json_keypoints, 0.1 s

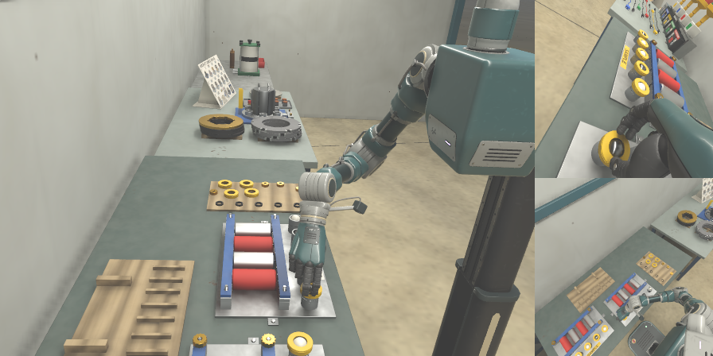R 337 39 68, 2 0 -100, 19 98 0, 31, tips 14 25 123, 23 71 124, 5 72 125, -10 41 60, -21 40 54. Base. Camera 494 816 693, -5 -91 -42, -100 3 5
{"arm": {"points": [334.7, 39.9, 187.7, 331.7, 14.1, 67.7, 341.7, 64.5, 67.6], "thumb": [14.2, 25.0, 123.4], "index": [23.3, 70.5, 124.2], "middle": [5.0, 72.3, 124.6], "ring": [-10.0, 40.7, 59.6], "little": [-21.4, 39.8, 54.3]}, "base": [0.0, 0.0, 0.000]}

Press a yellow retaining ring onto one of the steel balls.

{"arm": {"points": [335.0, 39.5, 184.5, 331.5, 11.8, 64.6, 342.1, 66.2, 64.5], "thumb": [14.2, 18.0, 124.4], "index": [24.3, 76.5, 125.2], "middle": [5.0, 74.3, 124.6], "ring": [-10.0, 40.9, 61.3], "little": [-21.0, 40.0, 55.8]}, "base": [-0.1, 0.0, 0.000]}
